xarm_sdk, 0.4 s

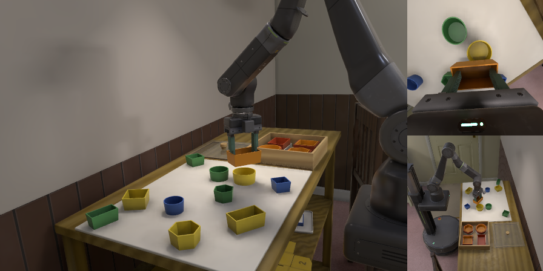R 506 -88 939, 0 1 -100, -59 -81 -1, 67. Base. Camera 70 786 1243, 54 -81 -24, -84 -54 -6
arm.set_servo_cartesian([506.1, -87.8, 939.1, -179.6, 0.1, -36.4])
arm.set_gripper_position(517)
base.move(0.0, 0.0, 0.0)

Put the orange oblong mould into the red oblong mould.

arm.set_servo_cartesian([514.7, -190.0, 938.3, -180.1, -0.1, -28.0])
arm.set_gripper_position(531)
base.move(0.0, -0.2, 0.0)
